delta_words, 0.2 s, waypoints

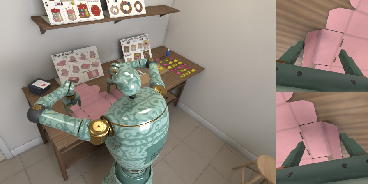R -93 940 1137, -5 100 -4, 70 6 71, 87. L -347 939 872, 4 100 6, 69 -8 72, 87. Base. Camera 1819, 9 64 77, 99 -13 0

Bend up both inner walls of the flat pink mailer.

R left 23 down 14 near 25 tipnear 10 ccw 1 tipleft 9 close 49 L right 24 down 13 away 24 tipaway 9 tipright 9 close 43 B500500500
